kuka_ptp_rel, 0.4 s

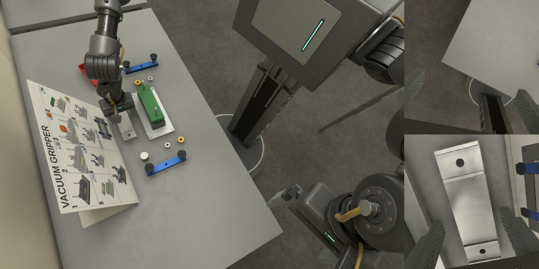R joints 84 26 -118 76 -58 2 -112, 572 -270 45, 0 0 -100, 96 -27 0, 68. L joints 138 33 -133 94 -75 38 141, 533 342 434, 0 0 -100, 0 -100 0, 110. Torso joints 838. Base. Camera 714 206 840, -38 -25 -89, -73 67 12

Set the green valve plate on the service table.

R: PTP_REL {A1 7.18, A2 3.93, A3 2.39, A4 20.66, A5 -5.92, A6 -3.29, A7 14.35}
L: PTP_REL {A1 0.08, A2 -0.25, A3 -0.06, A4 -0.38, A5 -0.15, A6 0.29, A7 -0.26}
SET_torso({t1 -2.0})
